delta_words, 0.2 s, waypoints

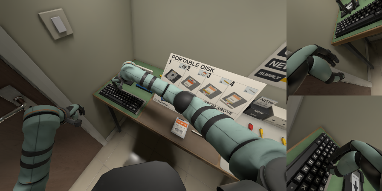R -147 484 439, 0 100 0, -83 0 56, 12, tips 13 27 104, 20 48 107, 5 54 105. L -294 465 230, 0 100 0, 16 0 -99, 26, tips 12 -20 104, 20 -58 105, 6 -59 105. Base. Head -9 43. Camera 547, 2 78 62, 100 -2 0

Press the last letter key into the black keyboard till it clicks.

R right 2 up 31 near 14 tipaway 0 open 14t500494500i501510499m500504500 L near 1 tipaway 0 open 1t500500500i500500500m500500500 B500500500 E501500
